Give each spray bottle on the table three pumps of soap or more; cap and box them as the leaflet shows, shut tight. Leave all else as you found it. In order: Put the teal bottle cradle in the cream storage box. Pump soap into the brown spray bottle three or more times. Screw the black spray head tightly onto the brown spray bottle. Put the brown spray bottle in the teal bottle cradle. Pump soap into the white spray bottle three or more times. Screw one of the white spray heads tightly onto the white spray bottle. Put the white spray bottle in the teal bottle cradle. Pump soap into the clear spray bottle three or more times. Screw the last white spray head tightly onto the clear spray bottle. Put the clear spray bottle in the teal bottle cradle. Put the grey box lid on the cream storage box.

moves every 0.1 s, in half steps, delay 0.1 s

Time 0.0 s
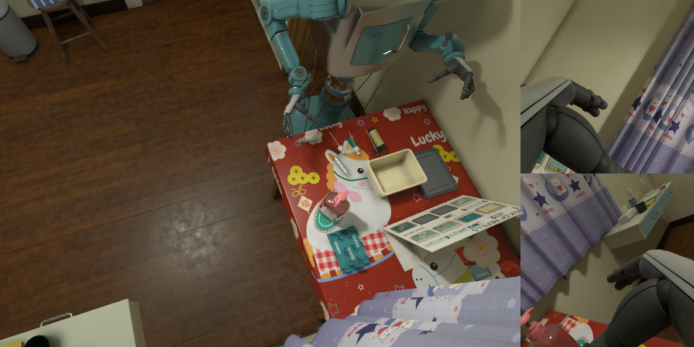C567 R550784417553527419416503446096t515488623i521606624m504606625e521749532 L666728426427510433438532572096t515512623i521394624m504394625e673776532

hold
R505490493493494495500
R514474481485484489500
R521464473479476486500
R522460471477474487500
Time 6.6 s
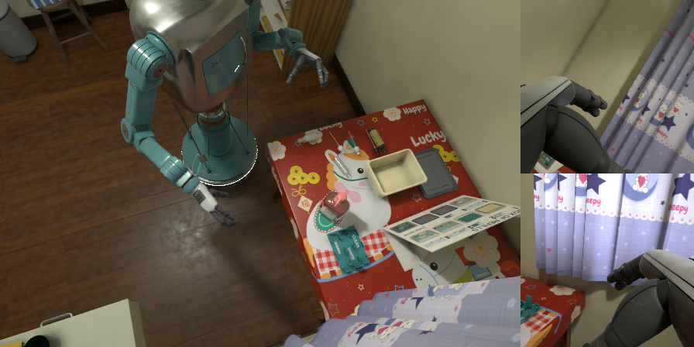C567 R483769329570572497530467411096t515488623i521606624m504606625e394768405 L544728430476510403409532526096t515512623i521394624m504394625e494776523

B514443576
B515441578
B515441578
B515442577
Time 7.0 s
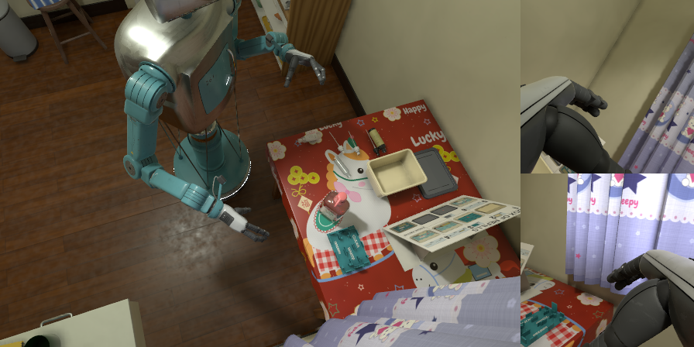C567 R507769317569572513550467420096t515488623i521606624m504606625e402768371 L543728429499510401405532504096t515512623i521394624m504394625e473776509

B514444575
B513446572
B511450566
B510456559
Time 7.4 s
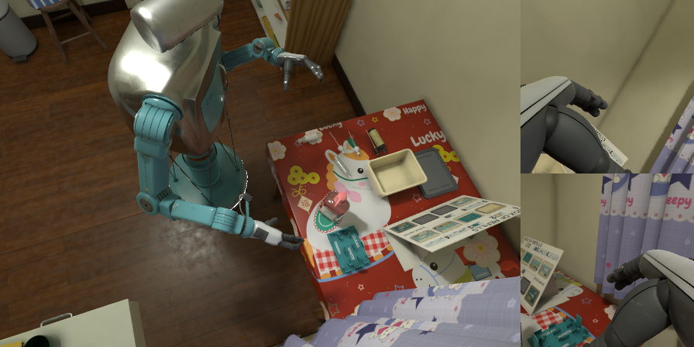C567 R532769311564572528567467433096t515488623i521606624m504606625e418768339 L542728428522510403407532483096t515512623i521394624m504394625e455776490

B509462551
B507468543
B505475533
B503483523
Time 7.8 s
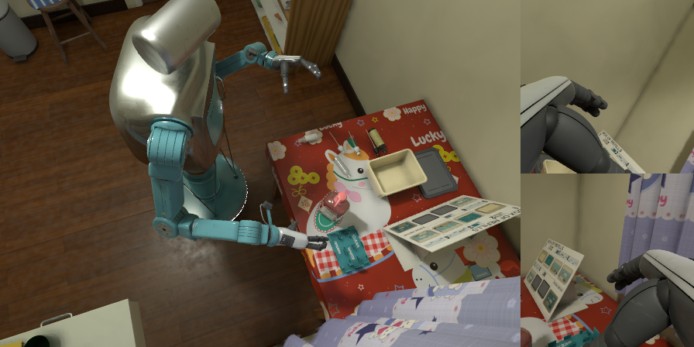C567 R549769310559572537576467444096t515488623i521606624m504606625e433768320 L541728428536510407411532469096t515512623i521394624m504394625e446776475

B502491512
hold
hold
hold
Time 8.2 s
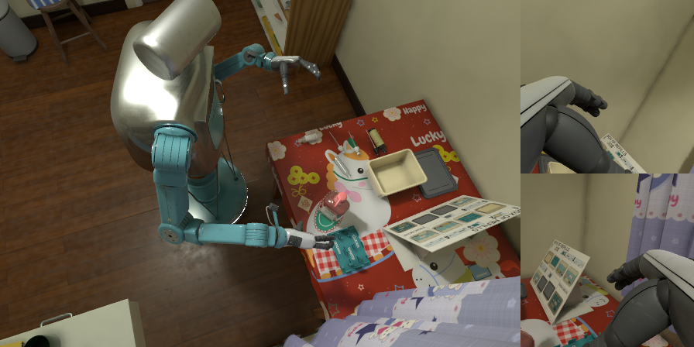C567 R553769311558572539578467446096t515488623i521606624m504606625e438768315 L541728428539510408412532466096t515512623i521394624m504394625e443776470

hold
hold
hold
hold
R500504500 L500504500
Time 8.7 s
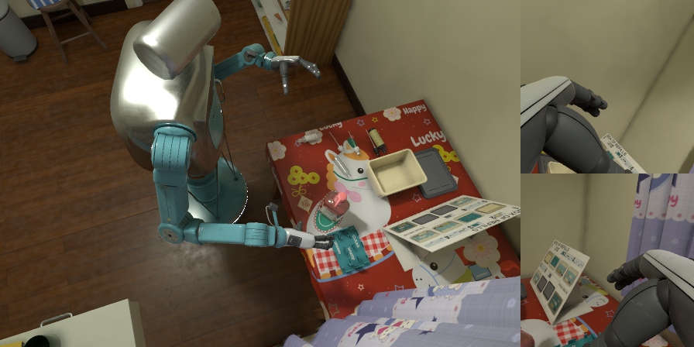C567 R553769311558572539577467446096t515488623i521606624m504606625e438768315 L541728428539510408412532466096t515512623i521394624m504394625e443776470

R500514500e500510498 L500514500e500512510
R500528500e499524496 L502526500e503526516
R502540500e499536494 L502540500e503538516
R502548500e499540496 L502550500e499542516
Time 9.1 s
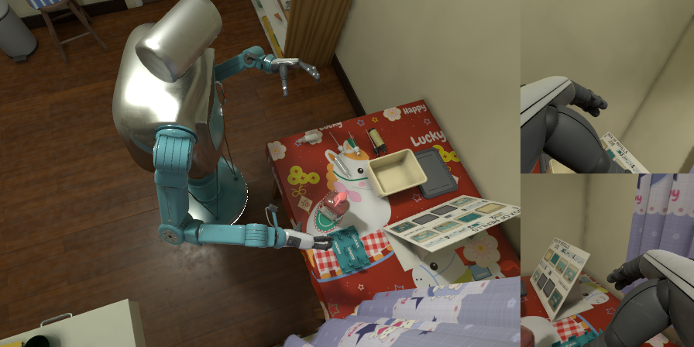C567 R553773311558572539578467446096t515488623i521606624m504606625e438770315 L541732428539510408412532466096t515512623i521394624m504394625e443778472

R500554500e498542498 L504560499500500502500e497542513
R500552500500500502500e498540498 L508562500499500504500e498542509
R500548500e498540498 L508560500499500504500e501540504
R500544500e498540498 L508556500501500504500e502542500
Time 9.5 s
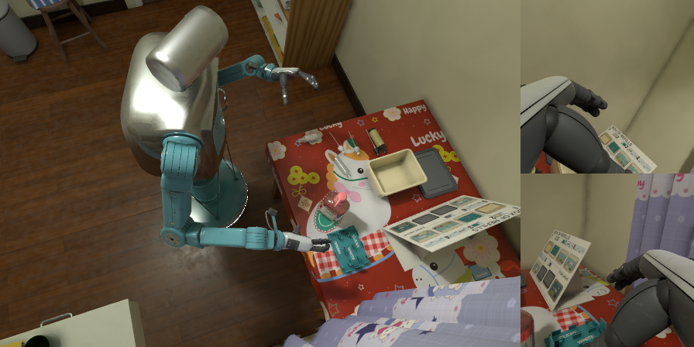C567 R553785311557572539578467446096t515488623i521606624m504606625e437779314 L542744428539510408411530466096t515512623i521394624m504394625e443787475

R500542500e498540498 L508556500501500504500e504542499
R500540500e499540496 L508556500501500504500e504542499
R500542500e499540496 L510556500501500506500e504542499
R500540500e498538498 L508554500e505542497
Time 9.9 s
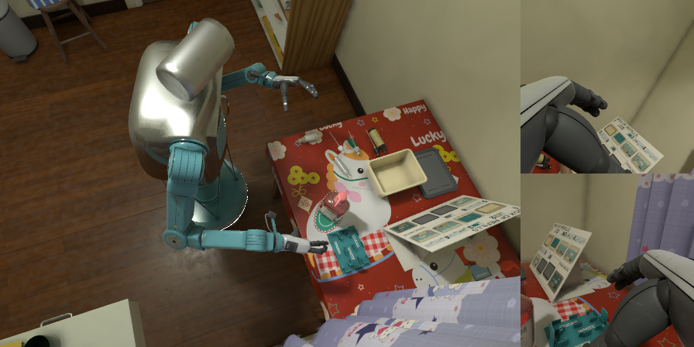C567 R553794311557572539578467446096t515488623i521606624m504606625e437787314 L544757428538512408410528466096t515512623i521394624m504394625e443796475

R500542500e498538498 L510558500499500504500e502540500
R500542500e498538498 L508558500499500506500e502540500
R500540500e497536497 L508556498e504540499
R500536500e497536497 L508552500501500504500e505542497
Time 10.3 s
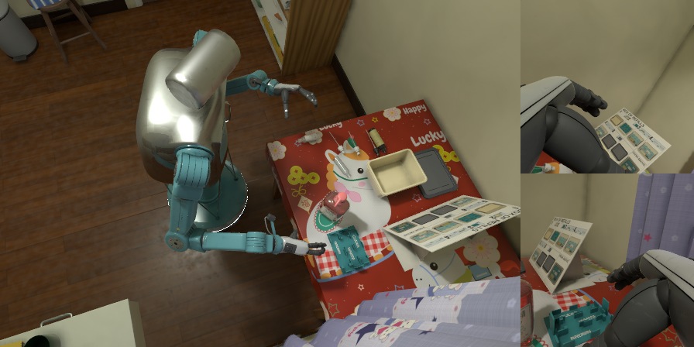C567 R553803311557572539578467446096t515488623i521606624m504606625e437796313 L546769428538514408409524466096t515512623i521394624m504394625e444805475

R500528500500500498500e499536494 L508544500501500504500e509542494
R500516500e499524494 L504526499e509530494
R500504500 Le503512497
hold
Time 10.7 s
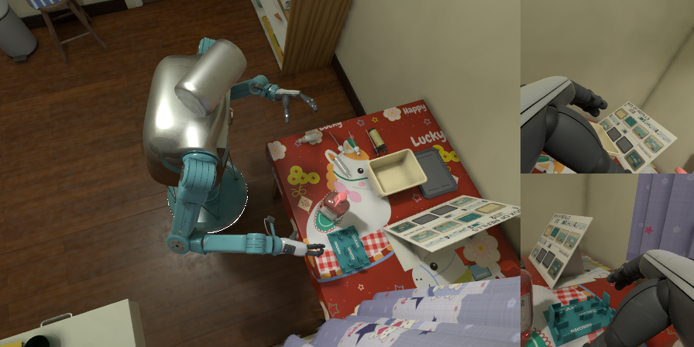C567 R553807311558572539577467446096t515488623i521606624m504606625e437803312 L547776427537515408409523466096t515512623i521394624m504394625e445813474

L500500500
hold
hold
Rt500502501i500498501m500498500
Rt500507501i500493501m500492500
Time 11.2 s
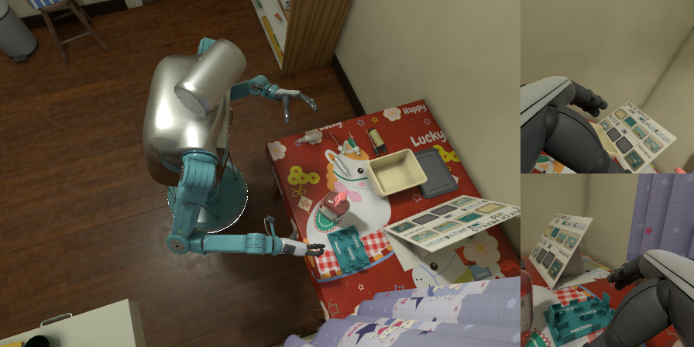C567 R553807311558572539577467446096t515488623i521606624m504606625e437802312 L547776427537515408409523466096t515512623i521394624m504394625e445813474

Rt500511501i500489501m500488500
Rt500512501i500487500m500488500
Rt500512500i500489500m500488500
Rt500504500i500498500m500499500
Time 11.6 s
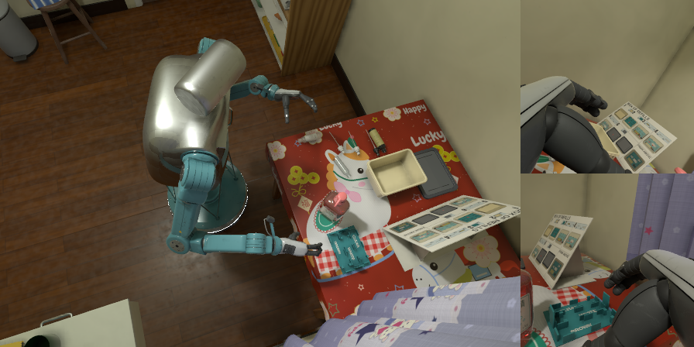C567 R553807311558572539578467446078t515500625i521592625m504594625e437802312 L547776427537515408409523466096t515512623i521394624m504394625e445813474

Rt500517500i500491501m500494500
Rt500503500i500497500
Rt500511500i500493500
Rt500496500i500501500
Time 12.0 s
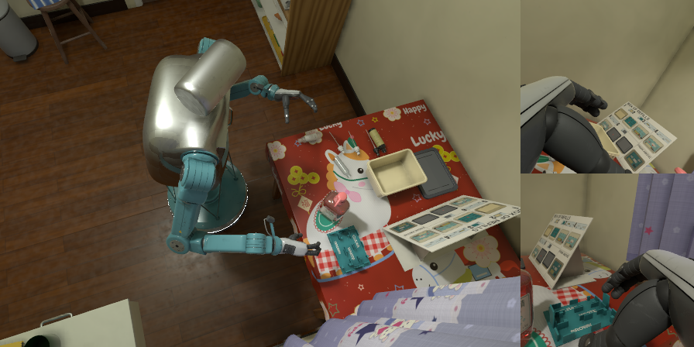C567 R553807311558572539578467446060t515511625i521585626m504588625e437802312 L547776427537515408409523466096t515512623i521394624m504394625e445813474

Ri500501500
hold
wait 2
R502500500
R522508499493490506500
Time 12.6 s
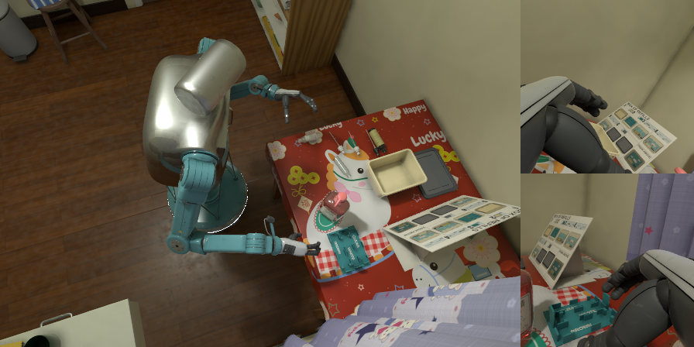C567 R553807311558572539578467446064t515508625i521586626m504587625e437802312 L547776427537515408409523466096t515512623i521394624m504394625e445813474

R545516499482480512500
R559520498478474513500
R559520498476474513500
R559520498477474515500
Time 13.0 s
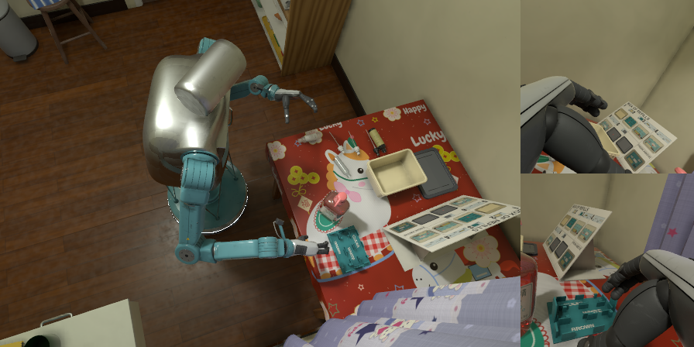C567 R562811310546580538587467462064t515508625i521586626m504587625e446799303 L547776427537515408409523466096t515512623i521394624m504394625e445813474

R559520500477474515500
R559520500479474515500
R559520498478476513500
R559522498476476513500
